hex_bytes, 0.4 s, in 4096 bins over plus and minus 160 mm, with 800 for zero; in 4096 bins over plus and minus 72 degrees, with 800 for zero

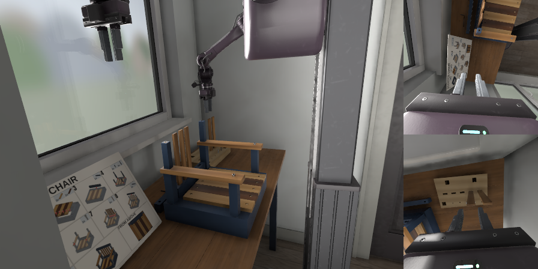R 21 259 1360, 0 100 0, 47 0 88, 34. L -225 -34 642, 0 100 0, 93 0 -36, 22. Base. Camera 546, -2 29 96, 100 7 0

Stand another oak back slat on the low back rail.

8028298C4800800800B147FE7FF801800800800CB9800800800
